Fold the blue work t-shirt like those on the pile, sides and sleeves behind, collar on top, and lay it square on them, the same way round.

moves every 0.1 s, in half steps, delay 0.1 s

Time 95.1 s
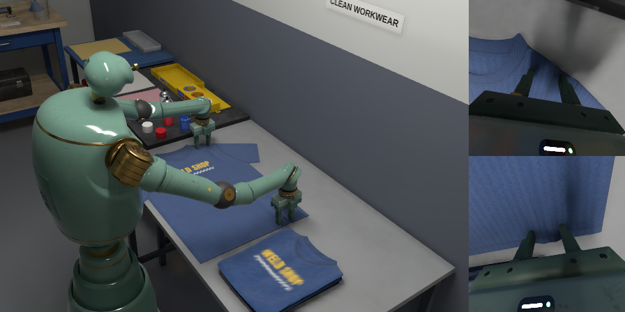C533 R556797593500600501583500556048e496735552 L471798721500600500583500555048e408733686

hold
hold
R498506500
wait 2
L498506500
R500508500500500500494 L498506500500500498494
hold
R498506500
hold
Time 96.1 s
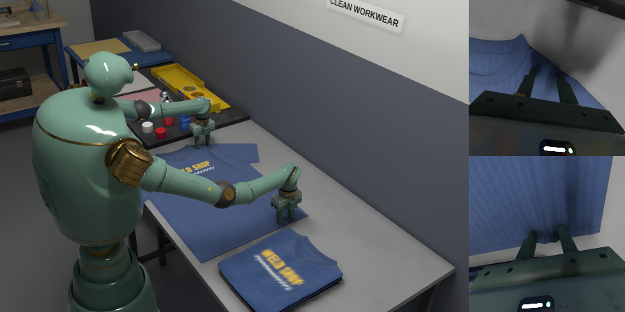C533 R556797593500600501583499556043e496735552 L471798721501600500583499555042e407733687

hold
hold
hold
hold
hold
hold
hold
R498508500
hold
R498506500
hold
hold
hold
hold
hold
hold
hold
hold
hold
R498508500
hold
R498506500
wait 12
R498508500
hold
R498506500
hold
hold
hold
hold
hold
hold
hold
hold
hold
R498508500500502502494 L500506500500500500494
hold
R500506500500500500497
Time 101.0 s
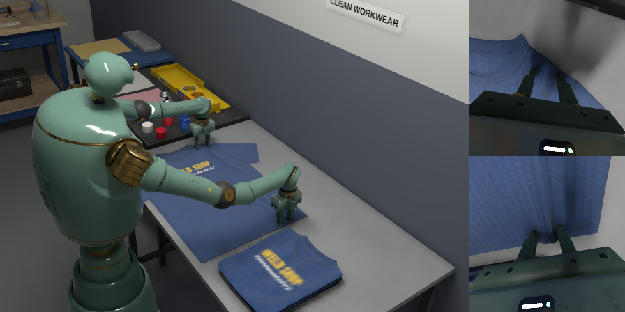C533 R556797593500600501583500556037e496735552 L471798721501600500583499555041e407733686

L500506500500500500497
hold
hold
R498506500500500500496 L498506500500500500496
hold
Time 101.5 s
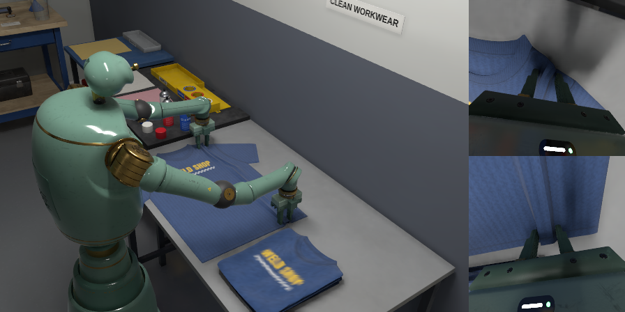C533 R556797593500600501583500556034e496735552 L471798721501600500583500555034e408733686

hold
R498508500
R498508500500500500494 L500506500500500500494
R498506500
hold
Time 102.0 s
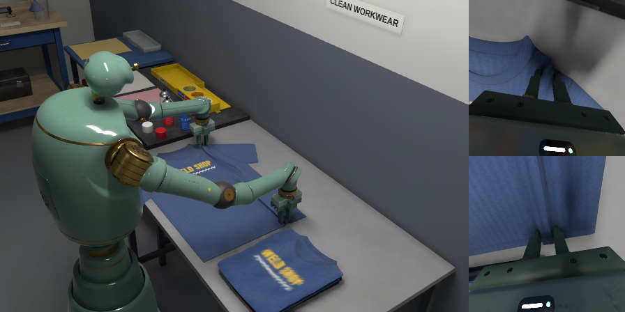C533 R556797593500600501583499556024e496735552 L471798721501600500583500555024e408733686

hold
R500508500500500502494 L498506500500500500494
hold
R498506498
R498506498
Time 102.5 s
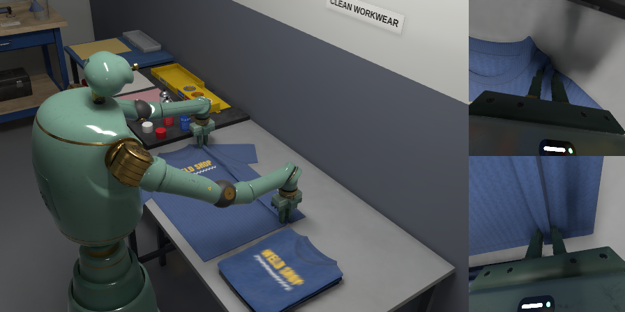C533 R556797593500600501583500556018e496735552 L471798721501600500583500555018e407733686

hold
hold
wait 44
R498508500498500500494 L500504500500500500494
hold
R498506500500500500497 L500506500500500500497
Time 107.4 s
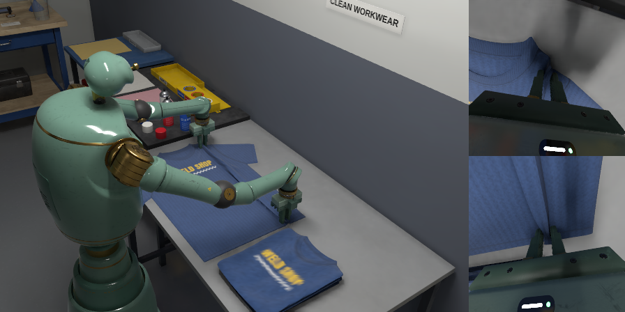C533 R556797593500600501583500556013e496735552 L471798721501600500583500555013e407733686

hold
R498506498500500500497 L500506500500500500497
hold
hold
R500508500
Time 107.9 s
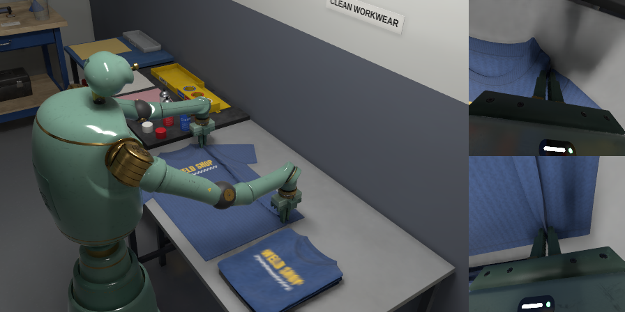C533 R556797593501600501583499556006e496736551 L471798721501600500583500556006e408733686

L498504500
hold
R498506498 L500506500
hold
hold
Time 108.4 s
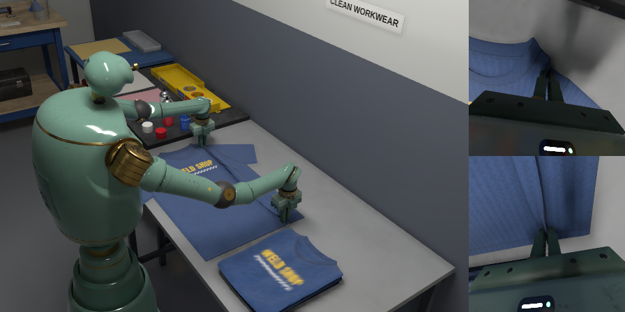C533 R556797593500600501583499556006e496735552 L471798721501600500583499556006e407733687

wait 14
R498508500
hold
hold
R498506498
hold
hold
hold
hold
hold
R500508500
hold
R498506498
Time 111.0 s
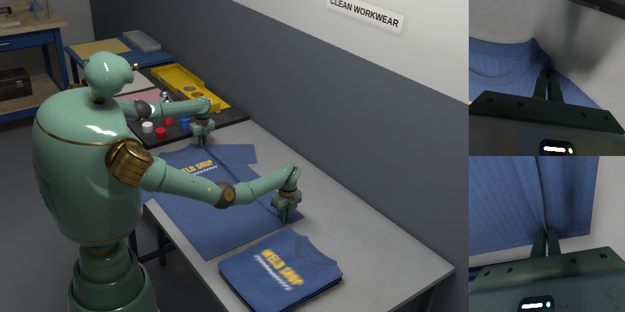C533 R556797593501600501583499556006e496735552 L471798721501600500583500556006e407733686

hold
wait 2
L498504500
hold
L500506500
hold
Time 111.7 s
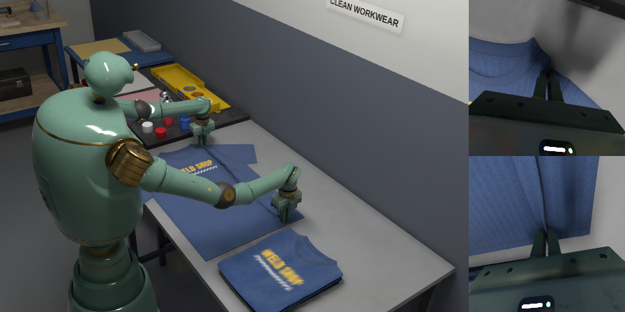C533 R556797593500600501583499556006e496736551 L471798721501600500583499556006e407733687

hold
hold
R498508500
hold
hold
R498506498
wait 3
L498504500
hold
R498508500 L500506500
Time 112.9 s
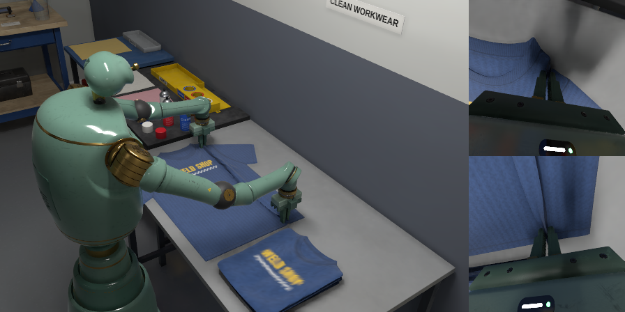C533 R556797593501600501583499556006e496736551 L471798721501600500583500556006e407733687

hold
R498506498
hold
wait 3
R500498500 L498496500
R500488500 L498486502502500500500
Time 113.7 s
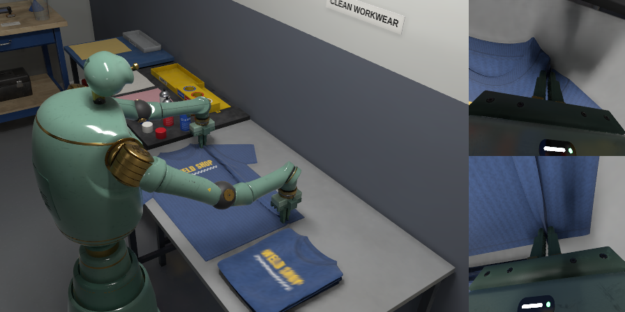C533 R556797593501600501583499556006e496736551 L471798721501600500583500556006e407733686

R500476500500502500500 L500476502
R500468498 L500468500502500498500
R500464498500500498500 L500462500
R500462500500500498500 L500460502500500498500
R502460500502500498500 L500458502
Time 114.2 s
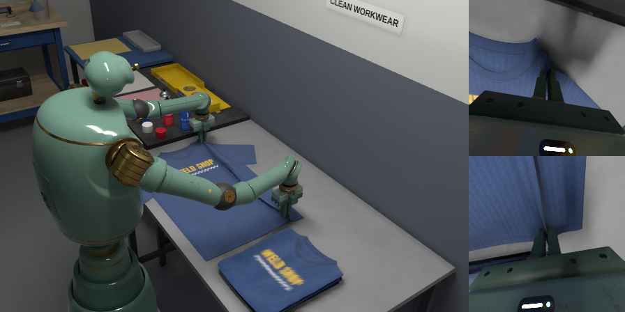C533 R556790593501600501583498556006e497735550 L471791722502600501583498556006e405733688

R502458500502500498500 L500458500502500498500
R500460498 L500458500502500498500
R500462498500502498500 L500460502
R502464498 L500464502500500498500
R502466500 L500466500
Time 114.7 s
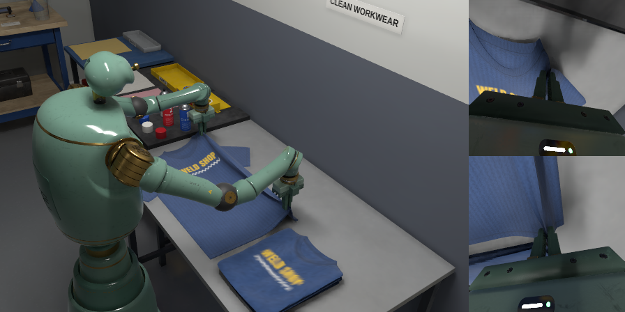C533 R556780593503600502583497555006e497735548 L471781722503600502583496556006e403731691

R500470500 L498470500502500498500
R500476500500500498500 L498476502
L500488500
R498496498 L500496500
hold
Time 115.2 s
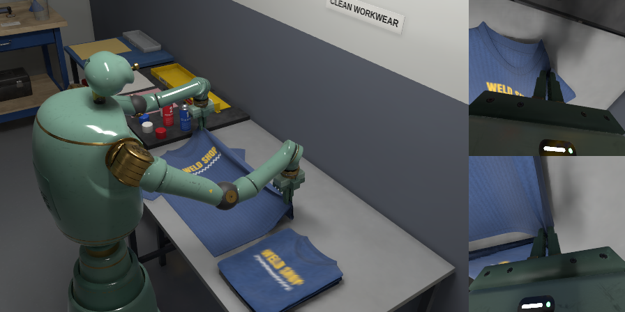C533 R557774593504600502584495555006e498733548 L471774722504600503583495555006e402730692

L498498500
hold
hold
hold
L498498500
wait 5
R500484500502500498500 L498484500503500496500
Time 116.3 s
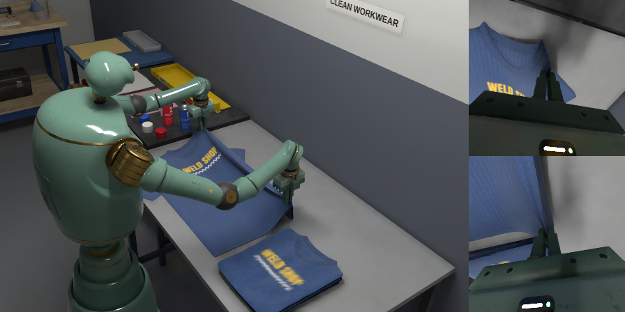C533 R557774593504600502584495555006e498733548 L471774722504600503583495555006e402730692

R500468500505500495500 L500468500503500494500
R502456498506500491500 L500456500505502493500
R502454498506500491500 L500454500506502491500
R504450499506500491500 L500450502506500491500
R504448501506500491500 L501448504506500491500
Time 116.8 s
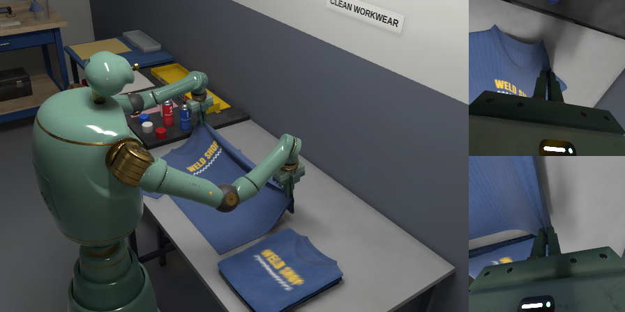C533 R557765593510599507583488555006e499734545 L471765722510599507583487555006e399729694

R504442503508500489500 L503442505508500489500
R506440503508500487500 L505440505508500487500
R508436503508500487500 L507436505508500487500
R509434504508500487500 L507434505508500487500
R509430504511500486500 L509430506508500487500
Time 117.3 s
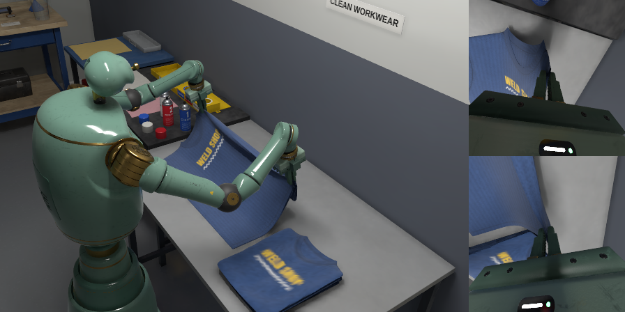C533 R559749594520597513581475553006e500731543 L473750724521597514581475553006e397726697

R509430504511498486500 L509430508509500485500
R511428506511500486500 L509428508509500483500
R513426508511500484500 L511426508511500484500
R514424511511500482500 L514424511511500484500
R519422509511500482500 L518422511511500482500
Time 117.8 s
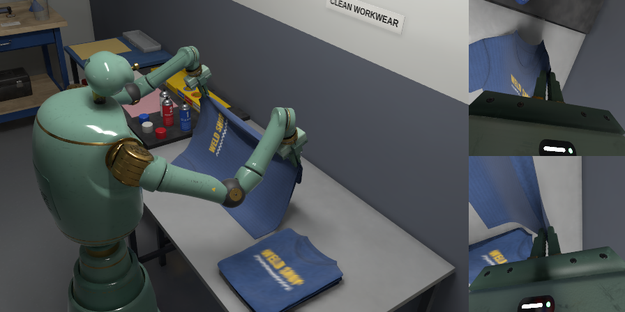C533 R562733595532592522577461551006e503726542 L475733726533592521577461551006e396720700

R522422512511500482500e507476516 L520422514514500480500
R524420514512500480500 L521420516514500480500
R525422519514500480500 L525422517513500482500
R529420518514500480500 L527422519514500480500
R531424518514500480500 L529424519514500480500
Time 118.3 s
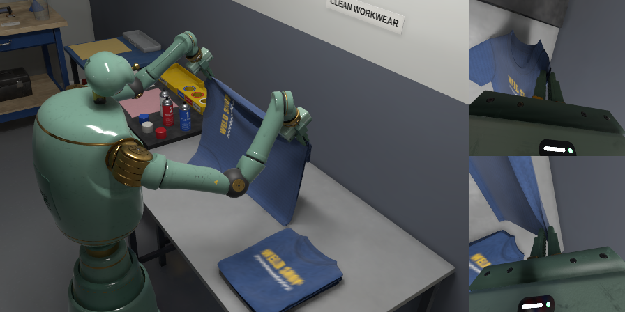C533 R568711600548582533568442545006e506719545 L482711730548582532568442545006e399713701

R531426520512500478500 L531426522514500480500
R533430522512500478500 L533428522514500480500
R533434522512500480500 L531434522514500480500
R533438522514500480500 L533438522514500480500
R533442522514500478500 L533442522514500478500
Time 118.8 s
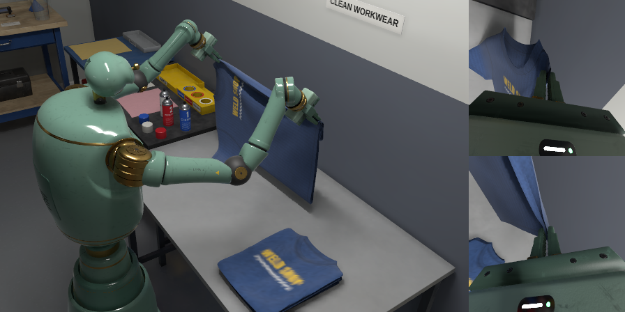C533 R577692605561568541557427538006e507709548 L490693735561568540557427537006e404706700

R537446523514500478500 L535444523514500478500
R537448523514500478500 L536448525514498478500
R537452523514500478500 L536454525514498480500
R536458525514500480500 L534458524514500480500
R536462525512500480490 L534460524514500480500
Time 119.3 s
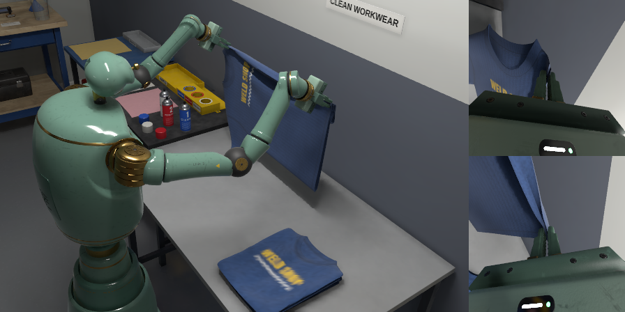C533 R586679611571551548542414528006e508703551 L500680742572551547543414528006e408700698

R535464523511502482500 L534464524511500482500
R533468520511502484500 L533468522511500484500
R531470520509500485500 L531470520511500486500
R527474519509500485500 L527474519508498487500
R523478516508500487500 L521478516508498487500
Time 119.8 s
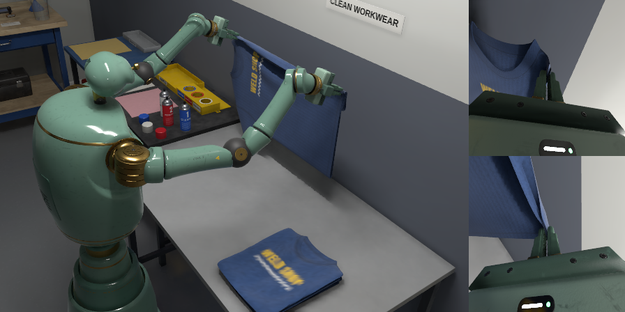C533 R595671618577536552530407520005e507696554 L509671748578536551530407520006e412695695

R515488509 L512486510
hold
hold
hold
hold
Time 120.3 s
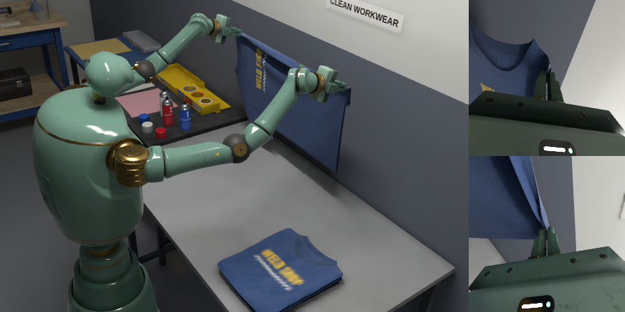C533 R598669619579532553526405517005e506694556 L511669750579531552526405517006e414692694

R500500498500500498500
hold
R498498498
hold
hold
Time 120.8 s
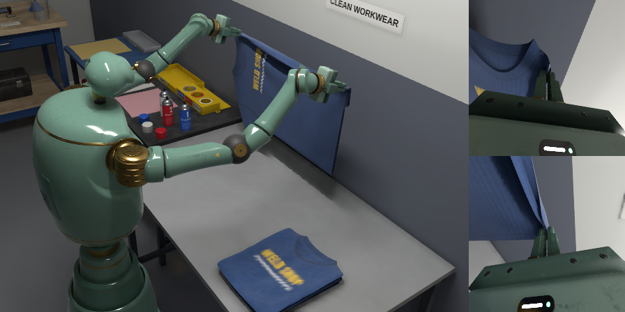C533 R598669619579531553526405517005e506694556 L511669750579531552526405517006e414692694

hold
hold
hold
hold
hold
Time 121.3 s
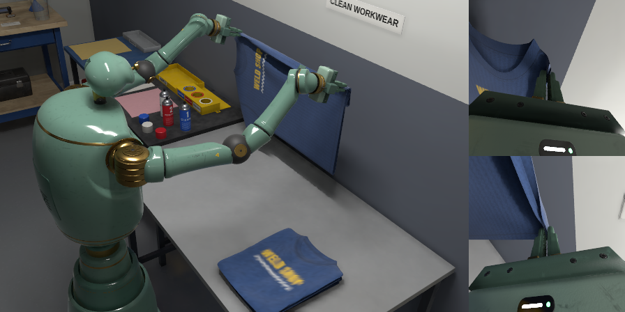C533 R598669619579531553526405517005e506694556 L511669750579531552526405517006e414693694

hold
hold
hold
hold
hold
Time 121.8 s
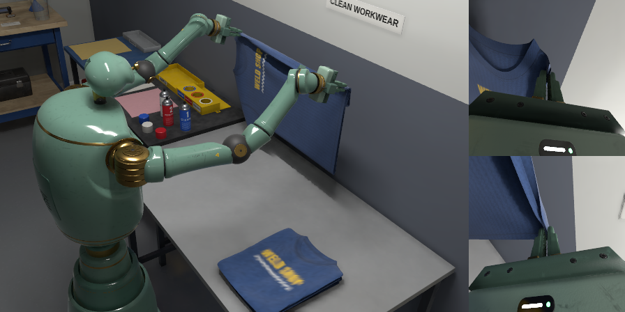C533 R598669619579531553526405517005e506694556 L511669750579531552526405517006e414692694

hold
hold
hold
hold
R487502492498500502500 L487504492498500502500
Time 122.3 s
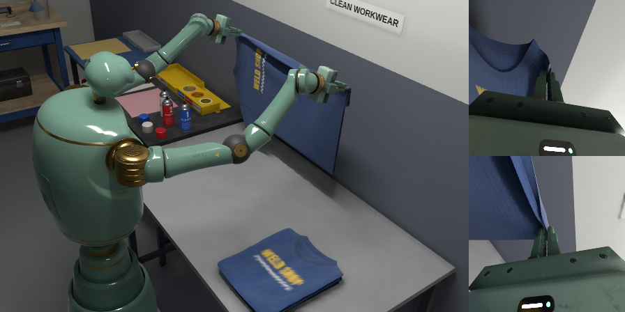C533 R598669619579531553526405517005e506694556 L511669750579531552526405517006e414692694

R476510486497502506500 L477510484495500505500
R469514478494502509500 L469514480494500509500
R468516476494500509500 L465514477494500511500
R464520475492500511500 L464520475494500511500
R462524475492500511500 L462522473492500511500
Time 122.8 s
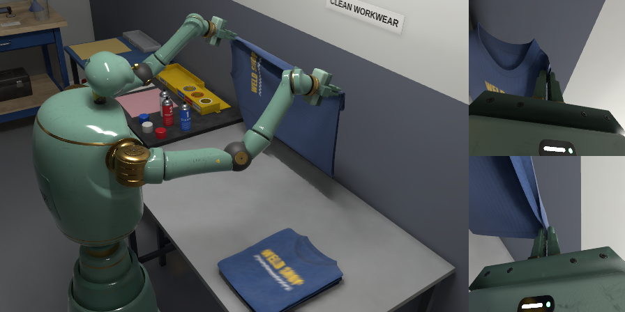C533 R592672615577538551532407521005e507699553 L505673745577539551532408521006e411697696

R460528472492500513500 L458526474492500513500
R459532470492500513500 L456530472492500513500
R457534470492500513500 L457536470492500513500
R455540469492500513500 L455538469492500513500
R453544467491500515500 L453542467492500513500
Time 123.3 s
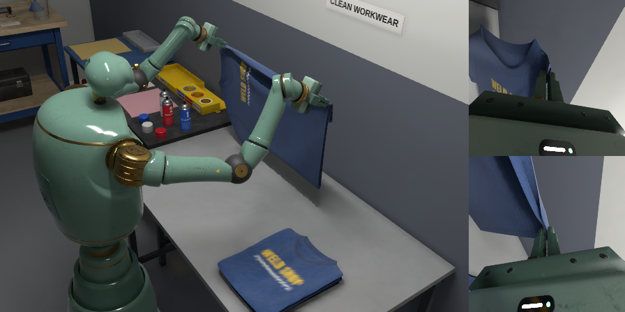C533 R581680608573549548541413527005e508707548 L494681738573550548541413528005e405704699

R452548465491502515500 L451546467491500515500
R450552464489502516500 L449552466491500517500e475534506
R447556466489500516500e491540482 L448554464489500516500
R446560464489500516500 L446560464489500516500
R444564461489500518500 L446562464489500516500
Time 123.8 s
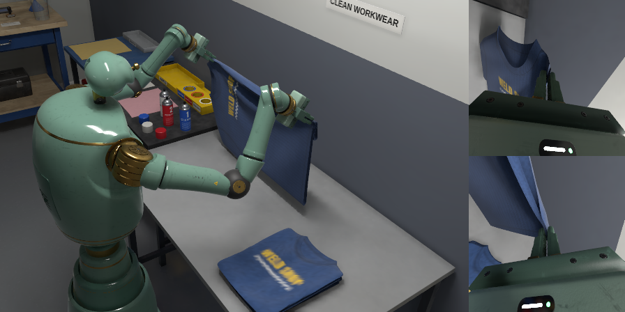C533 R570692601567560544550420533005e506717542 L483692731566560544550420534005e398713702

R444564461489500518500 L444564463489500518500
R444566461489500518500 L442566461489500518500
R442566461486500520500 L442566459489500518500
R440568459486500520500 L440568459487500518500
R438568458489500518500e492508423 L438568458487502518500
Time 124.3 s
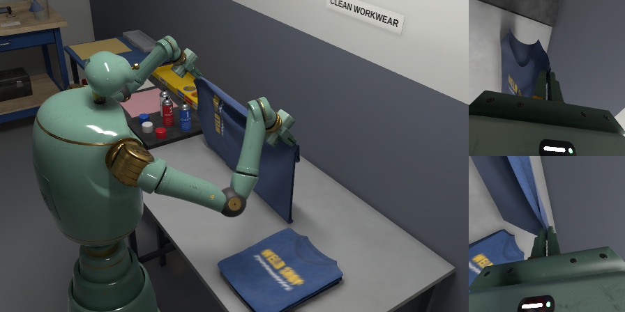C533 R554710590556574537562433541005e504727532 L467711720556574537561433541005e385719704

R436568458489498518500e490496411 L436566458487502518500
R435566456488498520500e487494416 L435566456489500518500
R435566456489500518500e483500428 L435566456489500518500
R433568455489500518500e480504433 L435568456489500518500
R433568455489500518500e475504437 L435566456489500518500
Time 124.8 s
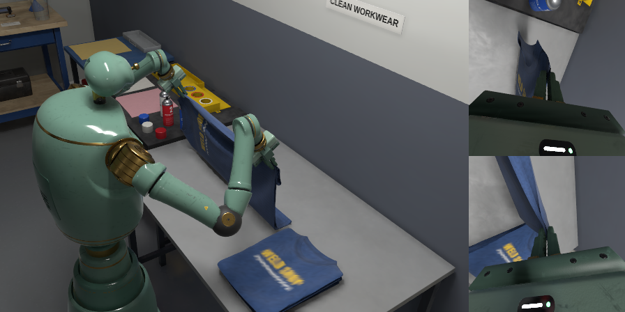C533 R538728580545584529570446546005e500728512 L451728710545585529570447547005e369722706

R435566456489500518500 L435566456489500518500
R435566456489500518500 L435566456489500516500
R436566458489500518500 L436566458489500516500e447506492
R436566458489500516500 L438566460489502516500
R440564459489500516500e467510457 L442564461489502516500
